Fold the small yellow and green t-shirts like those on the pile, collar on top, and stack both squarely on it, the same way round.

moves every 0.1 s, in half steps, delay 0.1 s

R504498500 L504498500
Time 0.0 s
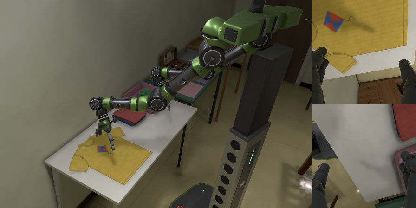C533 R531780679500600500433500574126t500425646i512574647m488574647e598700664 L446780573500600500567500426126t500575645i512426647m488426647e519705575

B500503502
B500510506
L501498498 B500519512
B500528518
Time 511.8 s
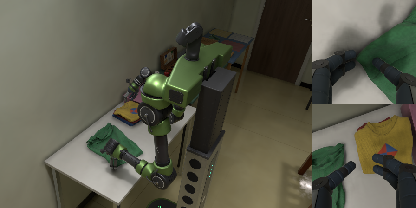C533 R472777684470594517566507575030t500476645i512523646m488523646e549767629 L460825570500600505506495600030t500524645i512477646m488477647e529769499

hold
hold
Lt500500501
hold
hold
L500502500
hold
L503504499
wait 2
L501502498
Lt500501500
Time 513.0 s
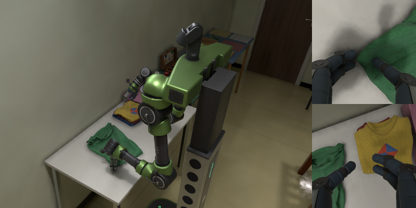C533 R472777684470594517566507575030t500476645i512523646m488523646e549767629 L460825570500600506506494600029t500524646i512477646m488477647e529769499

hold
hold
hold
L501504498
Lt500501500
hold
hold
hold
Lt500501501
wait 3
Lt500496500i500505500m500505500
Lt500495500
Lm500505500
Lt500495500i500505500m500505500
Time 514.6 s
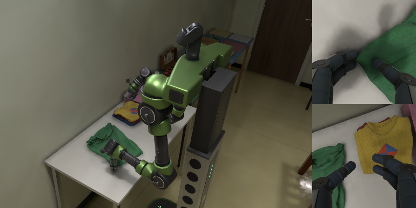C533 R472777684470594517566507575030t500476645i512523646m488523646e549767629 L460826570500600506506494600024t500521645i512480646m488480647e529769499

Lt500496500i500505500m500505500
Lt500496500i500505500m500505500
Lt500496500i500505500m500505500
Lt500496500i500505500m500505500
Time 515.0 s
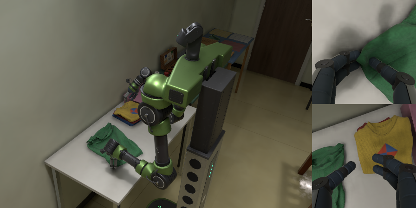C533 R472777684470594517566507575030t500476645i512523646m488523646e549767629 L460825570500600506506494600014t500517645i512486646m488486647e529769499

Lt500496500i500505500m500505500
Lt500496500i500505500m500505500
Lt500496501i500505500m500505500
Lt500496501i500505500m500505500
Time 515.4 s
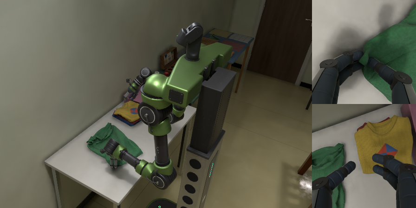C533 R472777684470594517566507575030t500476645i512523646m488523646e549767629 L460825570500600506506494600004t500513645i512491647m488491647e529769499

Lt500501500i500506500m500506500
Li500506499m500506499
Lt500495498i500504498m500504498
Lt500486495i500509495m500509495
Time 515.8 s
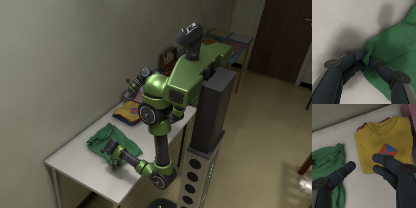C533 R472777684470594517566507575030t500476645i512523646m488523646e549767629 L460825570500600506506494600001t500513645i512495647m488496647e529769499

L503504499t500478490i500515492m500515492
Lt500475487i500518490m500518490
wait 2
Lt500477488
L502504496m500517491
hold
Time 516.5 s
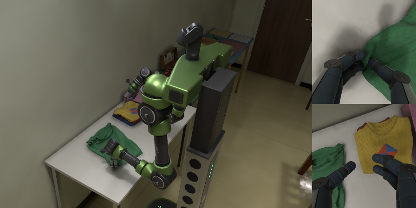C533 R472777684470594517566507575030t500476645i512523646m488523646e549767629 L460826570500600506506494600000t500511645i512495647m488496646e529769499

hold
hold
L502506496
hold
L502504496
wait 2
L501496498
L500484500499500502500
L500468504
L498452508500500504500
R503498499 L498438514499500506500
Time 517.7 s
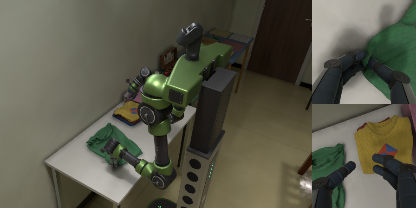C533 R472777684470594517566507575030t500476645i512523646m488523646e549767629 L460823571500600505506495600000t500510645i512495647m488496646e529769499

L496428518501500507500
L495426524501500507500
L495426531501500507500
L497428536500498509500
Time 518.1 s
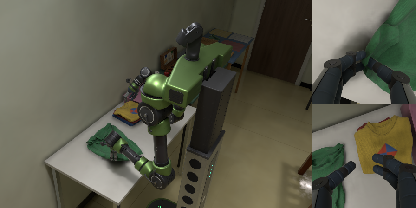C533 R472777684470594517566507575030t500476645i512523646m488523646e549767629 L459812574496600506506495600000t500510645i512495647m488496646e527769500

L497430540502498510500
L498432543504498511500
L497434545504498511500
L496434547505498509500
